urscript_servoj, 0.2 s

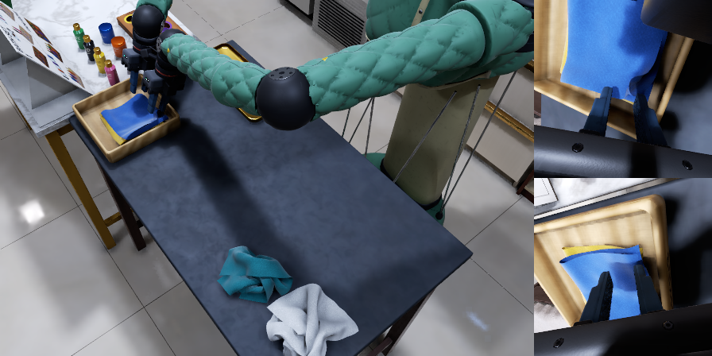R joints 83 67 -106 109 -114 50 134, 763 -413 62, 38 12 -92, -91 -9 -39, 27. L joints 88 -4 -111 84 64 -69 14, 752 -305 68, 40 -2 -92, -91 -12 -39, 27. Torso joints 726. Base. Camera 992 712 1104, -30 -50 -81, -86 51 0
servoj([1.4502, 1.1724, -1.8417, 1.8969, -1.9967, 0.8678, 2.3407]) # right
rq_move(192) # right
servoj([1.5361, -0.0672, -1.9334, 1.4665, 1.1205, -1.2017, 0.2492]) # left
rq_move(191) # left
set_torso([0.726])
set_base([0.000, 0.000, 0.0000])

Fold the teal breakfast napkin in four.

servoj([1.4765, 1.1762, -1.8254, 1.9049, -1.9356, 0.9276, 2.3106]) # right
rq_move(189) # right
servoj([1.5498, -0.0534, -1.9016, 1.4750, 1.1700, -1.2199, 0.2150]) # left
rq_move(188) # left
set_base([0.000, 0.000, -0.0002])
